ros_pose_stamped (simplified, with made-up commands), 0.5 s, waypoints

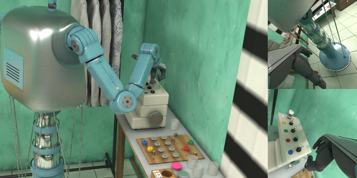R 436 -315 1028, 1 0 -100, 99 14 1, 17, tips 17 25 106, 17 69 108, 6 44 74. L 128 262 828, 0 9 -100, 8 99 9, 96, tips 15 12 123, 21 -106 124, 4 -106 125. Base. Camera -889 -1500 1752, 64 65 -40, 73 -68 6
right_pose: {position: {x: 0.4364, y: -0.3154, z: 1.0284}, orientation: {x: 0.656, y: 0.755, z: 0.004, w: 0.003}}
right_gripper: {position: 0.0167}
right_thumb: {thumb_x: 0.0169, thumb_y: 0.0245, thumb_z: 0.1063}
right_index: {index_x: 0.0170, index_y: 0.0687, index_z: 0.1076}
right_middle: {middle_x: 0.0065, middle_y: 0.0437, middle_z: 0.0739}
left_pose: {position: {x: 0.1275, y: 0.2616, z: 0.8283}, orientation: {x: -0.040, y: -0.998, z: -0.045, w: 0.004}}
left_gripper: {position: 0.0960}
left_thumb: {thumb_x: 0.0152, thumb_y: 0.0120, thumb_z: 0.1231}
left_index: {index_x: 0.0212, index_y: -0.1057, index_z: 0.1242}
left_middle: {middle_x: 0.0041, middle_y: -0.1062, middle_z: 0.1253}
base: {forward: 0.0000, left: 0.0000, turn_left: 0.000}

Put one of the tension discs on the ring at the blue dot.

right_pose: {position: {x: 0.4065, y: -0.3896, z: 0.9530}, orientation: {x: 0.657, y: 0.754, z: 0.001, w: 0.003}}
right_thumb: {thumb_x: 0.0169, thumb_y: 0.0237, thumb_z: 0.1068}
right_index: {index_x: 0.0169, index_y: 0.0686, index_z: 0.1076}
right_middle: {middle_x: 0.0065, middle_y: 0.0432, middle_z: 0.0735}
left_pose: {position: {x: 0.1275, y: 0.2616, z: 0.8282}, orientation: {x: -0.040, y: -0.998, z: -0.045, w: 0.004}}
base: {forward: -0.0002, left: -0.0002, turn_left: 0.000}
